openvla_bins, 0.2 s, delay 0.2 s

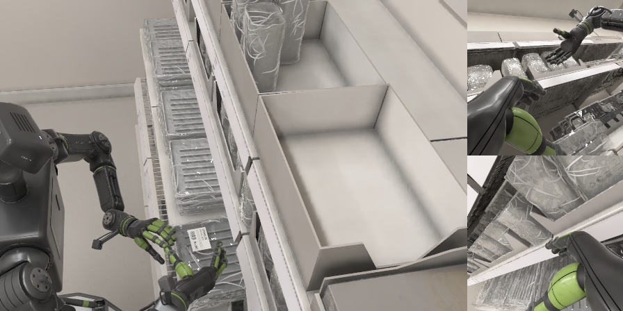R -89 212 1157, -21 -58 79, 97 0 25, 96, tips 15 -12 123, 21 106 124, 4 106 125, -13 107 122, -28 104 102. L -197 274 1438, 75 63 -20, -26 56 78, 92, tips 15 7 124, 21 -100 125, 4 -100 126, -13 -98 122, -28 -100 105. Camera 1302, 7 -72 -69

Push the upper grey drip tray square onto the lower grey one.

128 128 128 128 128 128 255 128 128 128 128 128 128 128 128 128 128 128 128 128 128 128 116 111 122 127 140 140 255 128 128 128 128 128 128 128 128 128 128 128 128 128 128 128
